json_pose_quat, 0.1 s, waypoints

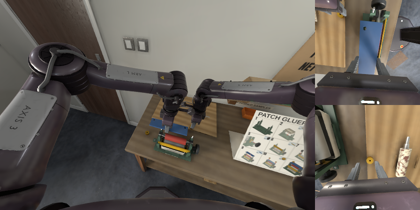R 517 -230 877, -1 0 -100, 95 -30 -1, 44. L 441 -60 966, 0 0 -100, -95 30 0, 49. Base. Camera 138 -2 1451, 69 0 -73, 0 -100 0
{"right": {"position": [0.517, -0.230, 0.877], "rotation": [0.002, -0.807, -0.591, 0.003], "gripper": 0.044}, "left": {"position": [0.441, -0.060, 0.966], "rotation": [0.001, -0.591, 0.807, 0.001], "gripper": 0.049}, "base": [0.000, 0.000, 0.000]}

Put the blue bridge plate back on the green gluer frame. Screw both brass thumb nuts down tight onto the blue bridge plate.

{"right": {"position": [0.520, -0.235, 0.870], "rotation": [-0.008, -0.806, -0.593, -0.003]}, "left": {"position": [0.428, -0.078, 0.967], "rotation": [-0.001, -0.590, 0.807, 0.000], "gripper": 0.039}}
